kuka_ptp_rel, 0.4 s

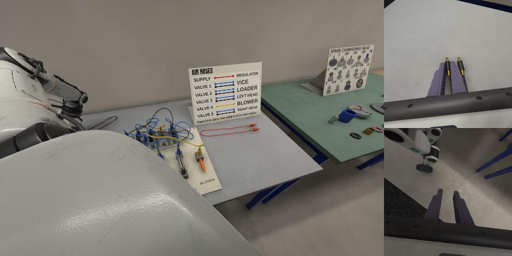R joints 104 107 -86 109 113 -105 99, 270 -461 196, 0 34 -94, 100 0 0, 27. L joints 10 99 -81 54 114 -77 -43, -60 751 22, -70 -10 -71, -14 99 0, 13. Torso joints 339. Base. Head 45 45. Camera 127 58 511, 50 50 -71, 71 -71 0

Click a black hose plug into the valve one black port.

R: PTP_REL {A1 0.01, A2 -0.02, A3 0.02, A4 0.07, A5 0.01, A6 0.00, A7 0.09}
L: PTP_REL {A1 2.82, A2 9.64, A3 2.27, A4 5.24, A5 1.71, A6 -7.45, A7 -15.28}
L: GRIP(0.5)
